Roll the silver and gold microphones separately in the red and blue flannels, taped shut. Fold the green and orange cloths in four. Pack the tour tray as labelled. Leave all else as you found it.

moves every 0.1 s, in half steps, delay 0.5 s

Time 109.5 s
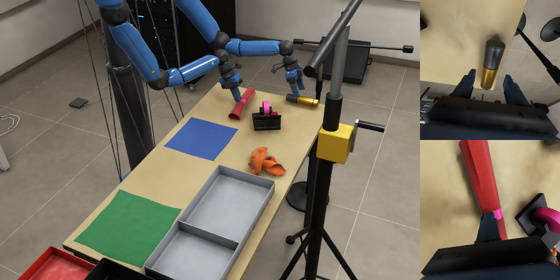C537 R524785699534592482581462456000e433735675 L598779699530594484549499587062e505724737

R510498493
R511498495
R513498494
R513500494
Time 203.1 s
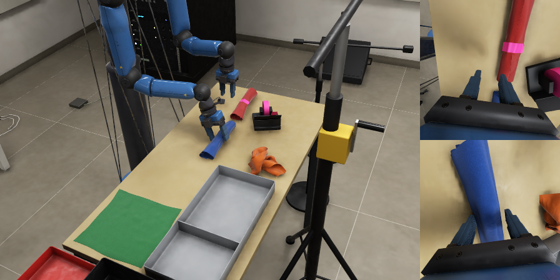C537 R498789629530594484583466455064e406723660 L510770689499600500588500452040e460722750

R502498499496500493500
R502500499499500498493
R502498499503500505504
R500498500509500513500
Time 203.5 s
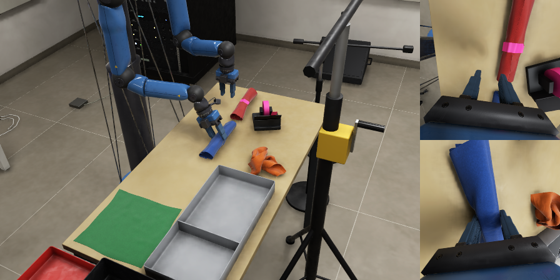C537 R499789629542588478577453457043e399723662 L510770689499600500588500452040e460722750

R500496500513500521500
R500496500513500527500
R500496500515500530500
R498496501518500531500
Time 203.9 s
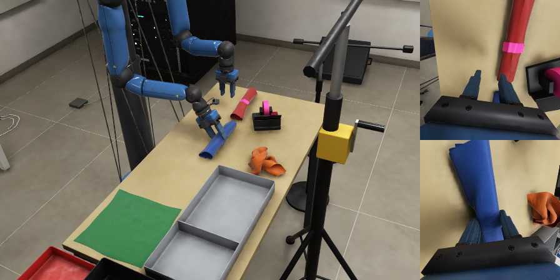C537 R499789629544586476576450459043e396722662 L510770689499600500588500452040e460722750

R496496502518500531500
R496496502516500532500
R498496501516500532500
R498496501518500531500
